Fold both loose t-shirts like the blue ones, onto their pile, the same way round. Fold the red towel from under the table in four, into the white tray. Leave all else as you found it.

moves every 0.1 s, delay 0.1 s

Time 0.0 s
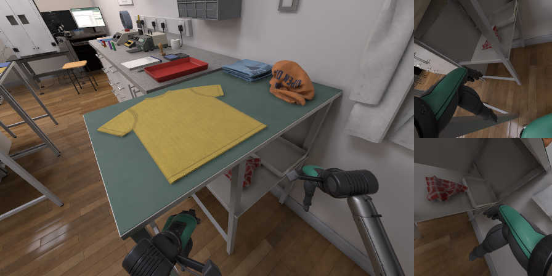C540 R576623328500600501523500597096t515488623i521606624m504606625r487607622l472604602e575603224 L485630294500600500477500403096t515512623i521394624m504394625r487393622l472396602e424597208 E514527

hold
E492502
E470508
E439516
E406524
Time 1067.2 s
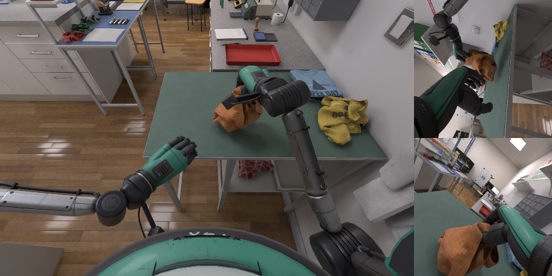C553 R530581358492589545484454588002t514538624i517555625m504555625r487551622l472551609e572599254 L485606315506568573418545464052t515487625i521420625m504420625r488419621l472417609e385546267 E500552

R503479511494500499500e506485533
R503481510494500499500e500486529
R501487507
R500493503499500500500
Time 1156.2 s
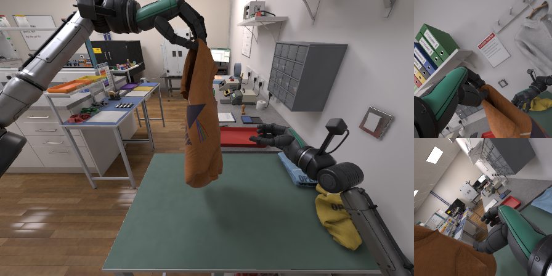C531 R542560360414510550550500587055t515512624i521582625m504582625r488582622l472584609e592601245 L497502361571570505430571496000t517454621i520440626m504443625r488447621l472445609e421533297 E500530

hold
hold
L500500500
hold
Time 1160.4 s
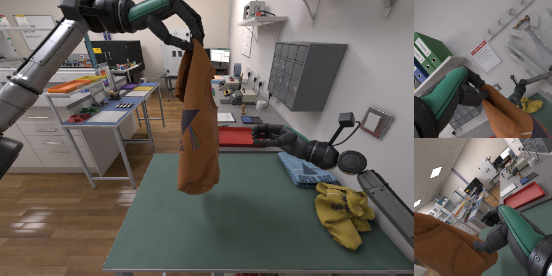C531 R540561357401511511511500599052t515513624i521580626m504581625r488581622l473583609e608588251 L495502353571570501430571506000t517454621i520440626m505443625r488447621l472445609e418535296 E500530

R497499497500484500500t500501500r500499500l500499500 L498500489501504500500
R495500498500484500500i500499500m500499500 L498499489501504500500
R493500499500485500500 L498499490502503500500
R492499499500485500500 L498500491502503500500
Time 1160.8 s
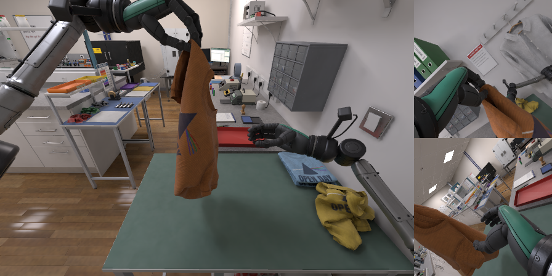C531 R539560355401511487487500599051t515514624i521580626m504580625r488580622l473582609e604588259 L495502348571570498430571511000t517454621i520440626m505443625r488447621l472445609e416537295 E500530

R491499499500485500500 L499500491501503499500
R491500499500485500500 L499500491501503499500
R491500498500485500500 L499499491502503500500e495500497
R491499498500485500500 L499499491502503500500
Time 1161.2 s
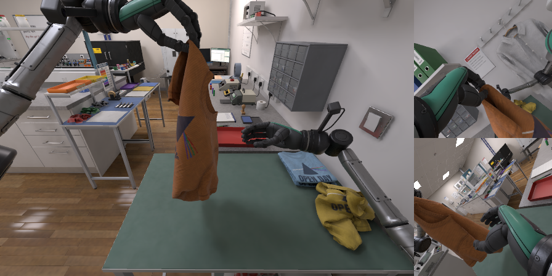C531 R535560353407510465465500594050t515514624i521579626m504580625r488580622l473582609e599586268 L494503344572570497431571515000t517454621i520440626m505443625r488447621l472445609e415538295 E500530

R491500499500485499500 L498499490501503500500
R491499499500485500500 L499500491501503499500
R491499499500487500500 L499500492501503499500
R494500499500492500500 L499499495501502500500
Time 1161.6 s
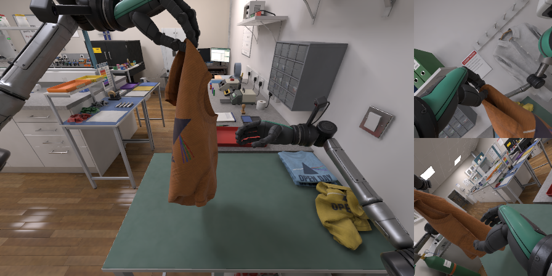C531 R532560352418510444444499583050t515514624i521579626m504580625r488580622l473582609e593581278 L494502340572570496432571520000t517454621i520440626m505443625r488447621l472445609e413538294 E500530

hold
hold
R501499499
hold
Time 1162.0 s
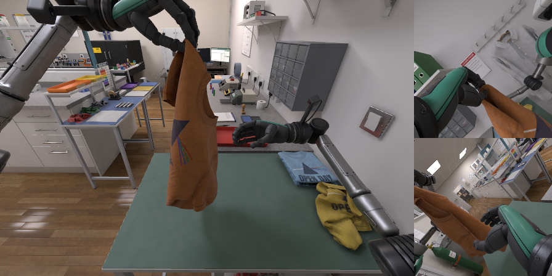C531 R530560351422510439438499579050t515514624i521579626m504580625r488580622l473582609e591580281 L493502338572570495433571522000t517454621i520440626m505443625r488447621l472445609e413539294 E500530

hold
hold
L500500499
hold
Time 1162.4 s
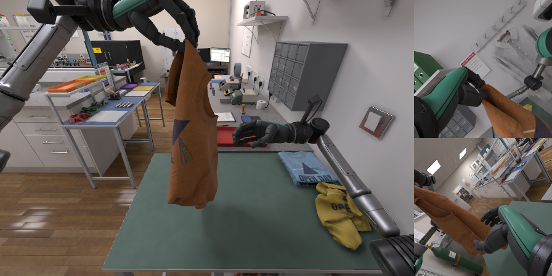C531 R531560351422510439438499579050t515514624i521579626m504580625r488580622l473582609e591580281 L493502338572570495433571522000t517454621i520440626m505443625r488447621l472445609e413539294 E500530

hold
hold
hold
hold
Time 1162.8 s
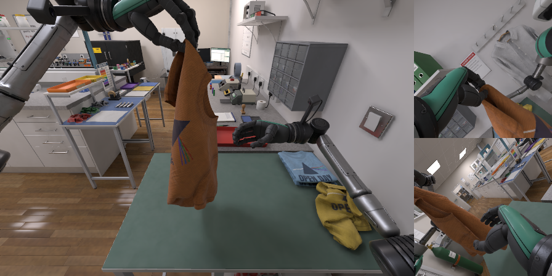C531 R531560351422510439438499579050t515514624i521579626m504580625r488580622l473582609e591580281 L493502338572570495433571522000t517454621i520440626m505443625r488447621l472445609e413539294 E500530

hold
hold
R490500497500495500500t500503500i500497500m500497500r500497500l500496500
R480501495500491500500t500505500i500495500m500495500r500495500l500495500
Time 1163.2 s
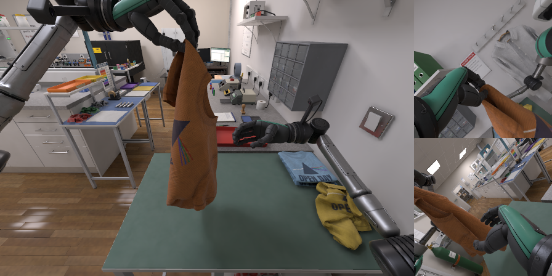C531 R530560351422510438438499578050t515514624i521579626m504580625r488580622l473582609e590579282 L493502338572570495433571522000t517454621i520440626m505443625r488447621l472445609e413539294 E500530

R475501495500489500500t500501500i500499500m500499500
R475502495500489500500t500507499i500497499m500498499
R476502494500489500500t500501500i500498500m500498500
R477502493500490499500t500504500i500497500m500498500
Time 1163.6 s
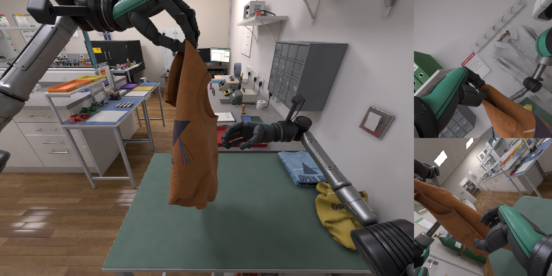C531 R521561349432510427427499568043t515518624i521576625m504577625r488576622l473577609e584577286 L493502338572570495433571522000t517454621i520440626m505443625r488447621l472445609e413539294 E500530

R484501492500494499500t500509499i500494500m500497500
R491501490t500499500i500501500m500499500
R494501489t500497500i500502500m500501500
R495501488m500501500
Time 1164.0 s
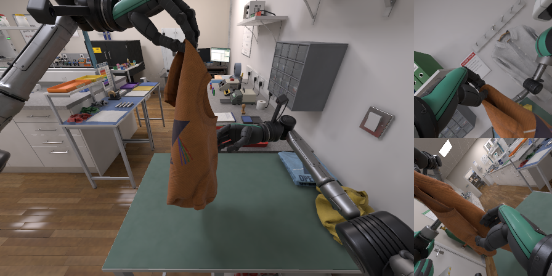C531 R514562344439511421421500561035t515523624i521572625m504573625r488575622l473577609e580578287 L493502338572570495433571522000t517454621i520440626m505443625r488447621l472445609e413539294 E500530

R494501488
R494500489
R494501489
R494501490e505505493
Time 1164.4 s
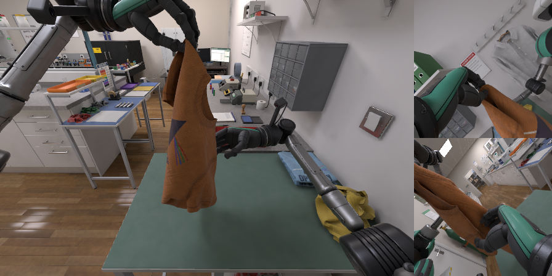C531 R512562340439511421421500561040t515520624i521574625m504574625r488575622l473577609e581581285 L493502338572570495433571522000t517454621i520440626m505443625r488447621l472445609e413539294 E500530

R496500494
hold
hold
hold
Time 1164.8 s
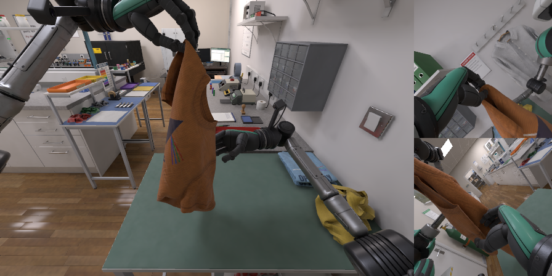C531 R510562337439511421421500561040t515520624i521574625m504574625r488575622l473577609e582583283 L493502338572570495433571522000t517454621i520440626m505443625r488447621l472445609e413539294 E500530

hold
R500500499
hold
hold
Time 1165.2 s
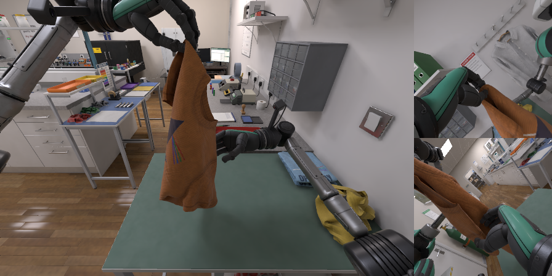C531 R510563337439511421421500561040t515520624i521574625m504574625r488575622l473577609e582583283 L493502338572570495433571522000t517454621i520440626m505443625r488447621l472445609e413539294 E500530

hold
hold
hold
hold
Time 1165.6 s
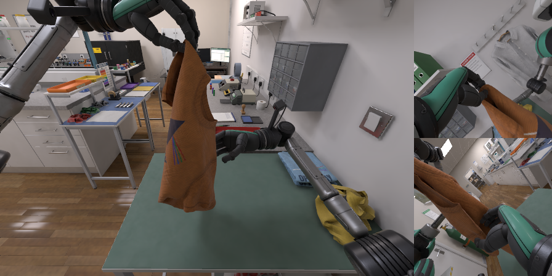C531 R510563337439511421421500561040t515520624i521574625m504574625r488575622l473577609e582583283 L493502338572570495433571522000t517454621i520440626m505443625r488447621l472445609e413539294 E500530

hold
Rt500502500i500497500m500498500r500497500l500497500
Rt500503500i500498500m500499500r500494500l500494500
Rt501509499i500496500m500498500r500494500
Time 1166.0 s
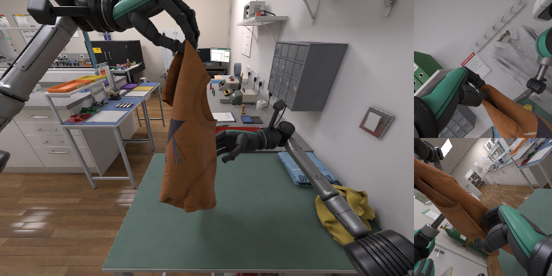C531 R510563337439511421421500561038t515520624i521573625m504573625r488574622l473576609e582583283 L493502338572570495433571522000t517454621i520440626m505443625r488447621l472445609e413539294 E500530

Rt500501500i500499500m500499500r500498500l500498500
Rt500506499i500496499m500498500r500497500l500497500
Rt499499501i500498500r500499500l500499500
Rt500501500r500497500l500497500
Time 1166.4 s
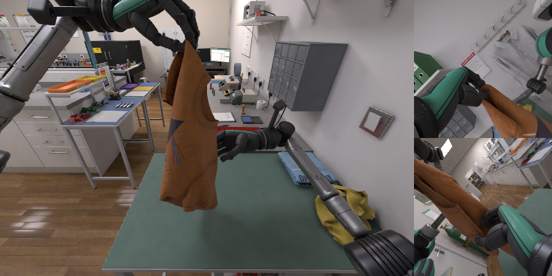C531 R510563337439511421421500561029t515526624i521569625m504572625r488569622l473571609e582583283 L493502338572570495433571522000t517454621i520440626m505443625r488447621l472445609e413539294 E500530

Rt500508498i500496499m500498499r500497500l500497500
Rt500502500i500497500m500496500r500498500l500498500
hold
Rm500496501
Rt500502500m500501500r500497500l500497500
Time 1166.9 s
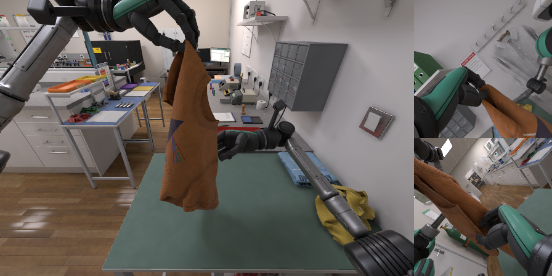C531 R510563337439511421421500561023t515529624i521566625m504568625r488566622l473568609e582583283 L493502338572570495433571522000t517454621i520440626m505443625r488447621l472445609e413539294 E500530

Rt500501500i500499500m500499500l500498500
Rt500502500m500499500r500496500l500496500
Rt501509498i500495499m500496499l500497500
Rt500502500i500498500m500496500r500501500l500500501
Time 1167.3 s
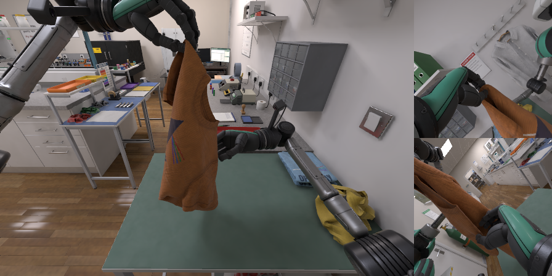C531 R510563337439511421421500561021t515530624i521565625m504566625r488562622l473565609e582583283 L493502338572570495433571522000t517454621i520440626m505443625r488447621l472445609e413539294 E500530

Rt500505499i500497500m500499500r500499500l500498500
Rt500509498i500495499m500498500r500498500
Rt501515495i500492497m500496498r500496500l500496500
Rt502517494i500490497m500494498
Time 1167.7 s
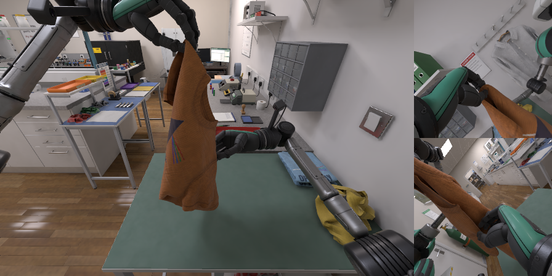C531 R510563337439511421421500561007t516539622i521559624m504563625r488561622l472563609e582583283 L493502338572570495433571522000t517454621i520440626m505443625r488447621l472445609e413539294 E500530

Rt502513495m500495499r500497500l500498500
Rt502511495i500492497m500496499l500498500
Rt502511495i499490496m500497499r500498500l500498500
Rm500497499r500498500l500498500
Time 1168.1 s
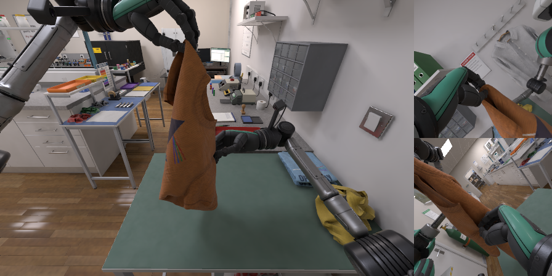C531 R510563337439511421421500561000t515548619i521558624m504557623r488557622l472560609e582583283 L493502338572570495433571522000t517454621i520440626m505443625r488447621l472445609e413539294 E500530

Rl500498500
Rt502509496i499489496r500498500
Rl500499500
Rt503510496l500499500
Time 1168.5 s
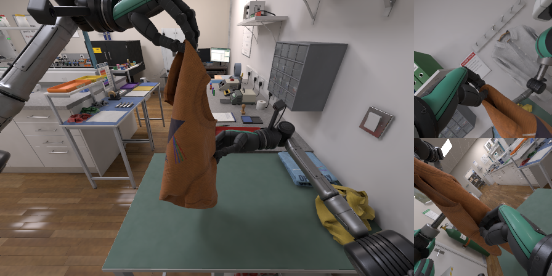C531 R510563337439511421421500561000t515549619i520558624m504555622r488555622l472557609e582583283 L493502338572570495433571522000t517454621i520440626m505443625r488447621l472445609e413539294 E500530

Ri500488496m500498500
Rl500499500
Rt503510495r500499500l500499500
Rt503511495i499487495m500497499r500498500l500498500
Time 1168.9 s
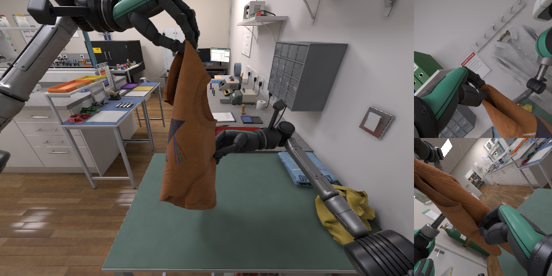C531 R510563337439511421421500561000t515550619i521556624m504555623r488555622l472556609e582583283 L493502338572570495433571522000t517454621i520440626m505443625r488447621l472445609e413539294 E500530

Ri499490496
hold
Rt503510496i499489496
Rm501497499
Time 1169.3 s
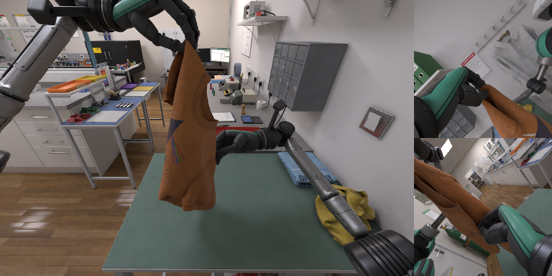C531 R510563337439511421421500561000t514551619i521556624m504554623r488553622l472555609e582583283 L493502338572570495433571522000t517454621i520440626m505443625r488447621l472445609e413539294 E500530

hold
Rt501491505i500497501m500499502r500495500l500494500
Rt501492505m500498502
Rt501494504i500495500m500497501r500495500
Rt501499502i500492499m500495500
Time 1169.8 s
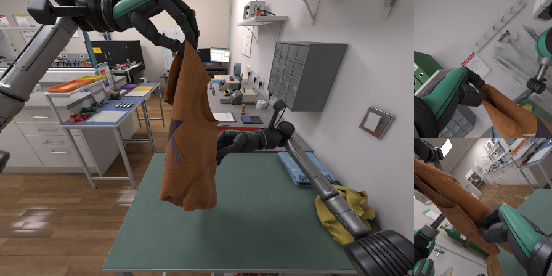C531 R510563337439511421421500561000t514546623i521556626m504554625r488549622l472550610e582583283 L493502338572570495433571522000t517454621i520440626m505443625r488447621l472445609e413539294 E500530

Rt500503501m500495500
Rt500504500i500493498m500494500
Rt501511496i499492497m500497498
Rt503523491i498485494m501493496
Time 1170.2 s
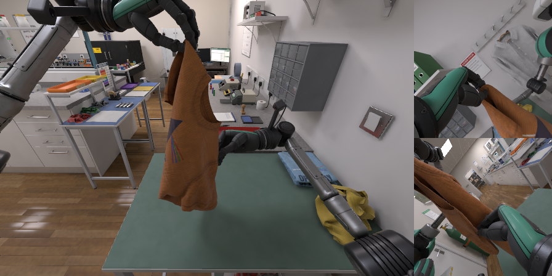C531 R510563337439511421421500561000t514543625i521552626m504549626r488547622l472549609e582583283 L493502338572570495433571522000t517454621i520440626m505443625r488447621l472445609e413539294 E500530

Rt504530487i498482492m501491495
hold
Ri499481492
hold
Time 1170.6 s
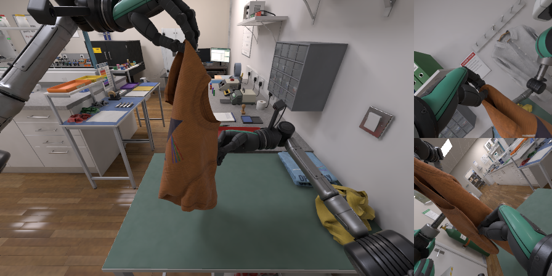C531 R510563337439511421421500561000t513547624i521552626m503550626r488547622l472549609e582583283 L493502338572570495433571522000t517454621i520440626m505443625r488447621l472445609e413539294 E500530

hold
hold
Rm501490495
hold
hold
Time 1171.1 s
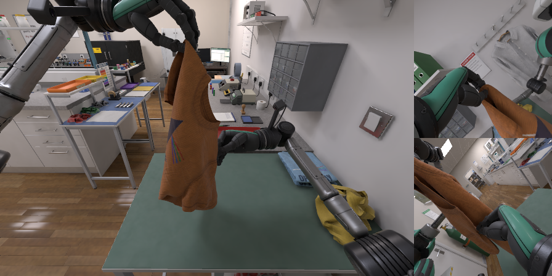C531 R510563337439511421421500561000t513549624i523551626m502548625r488547622l472549609e582583283 L493502338572570495433571522000t517454621i520440626m505443625r488447621l472445609e413539294 E500530

hold
hold
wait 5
Re493504499
Re484509499
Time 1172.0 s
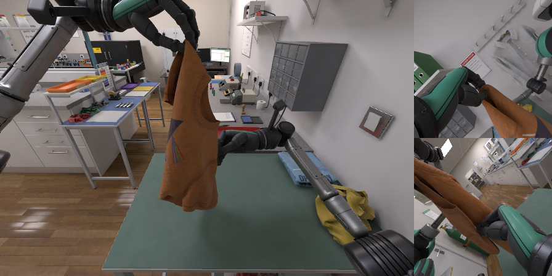C531 R510563337439511421421500561000t513549624i523550626m502547625r488547622l472549609e582583283 L493502338572570495433571522000t517454621i520440626m505443625r488447621l472445609e413539294 E500530

Re479510499
Re479509499
hold
hold
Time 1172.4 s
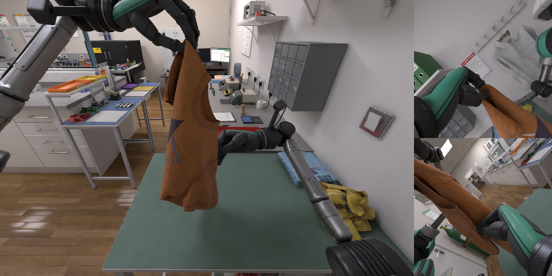C531 R510563337439510421421500561000t513549624i523550626m502547625r488547622l472549609e574587282 L493502338572570495433571522000t517454621i520440626m505443625r488447621l472445609e413539294 E500530

hold
hold
hold
hold
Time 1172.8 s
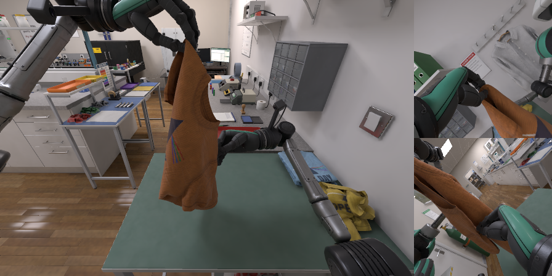C531 R510563337439511421421500561000t513549624i523550626m502547625r488547622l472549609e573587282 L493502338572570495433571522000t517454621i520440626m505443625r488447621l472445609e413539294 E500530

hold
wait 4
R503497502500506500500 L498500502500497500500
R506495504501512500500 L496501505500494499500
R507495504501514499500 L496502505499492499500
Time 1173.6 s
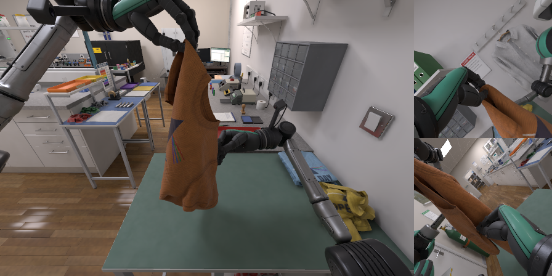C531 R510562338436511423423500564000t513549624i523550626m502547625r488547622l472549609e574587281 L493502339572570496432571521000t517454621i520440626m505443625r488447621l472445609e413539293 E500530

R507494503501514499500 L496502504499492500500
R507494504501513499500 L496502505500493500500
R507495504501513499500 L496502506500493500500
R506495504501514499500 L496502506499492499500
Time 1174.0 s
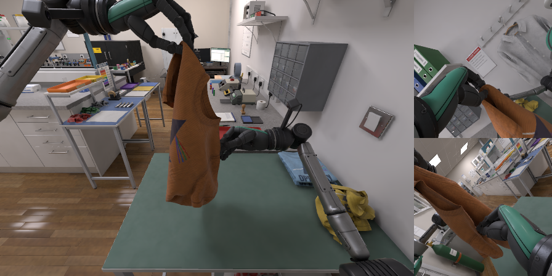C531 R513560340422513438438500578000t513549624i523550626m502547625r488547622l472549609e579591276 L491503342572569504431571512000t517454621i520440626m504443625r488447621l472445609e409540291 E500530

R506495504500514499500 L496502505499492499500
R506494503500513499500e504508487 L496502505499493500500
R506494503501514499500 L496502505499493500500
R506495504501514499500 L496502505500492500500
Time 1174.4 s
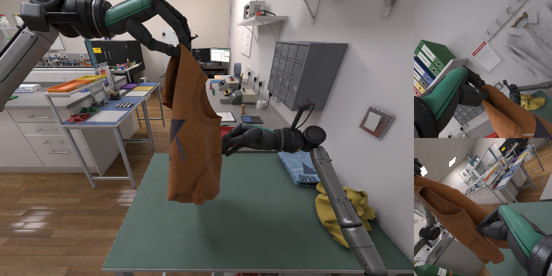C531 R515558343411515456456500590000t513549624i523550626m502547625r488547622l472549609e582595270 L490504344572569511431572503000t517454621i520440626m504443625r488447621l472445609e405541288 E500530

R506495504501513499500 L495502506500492499500e490500492
R505495504501513499500 L496502505499493499500e491498493
R505494504501513499500 L496502505499493500500
R507492505503512496500 L496503507499492500500
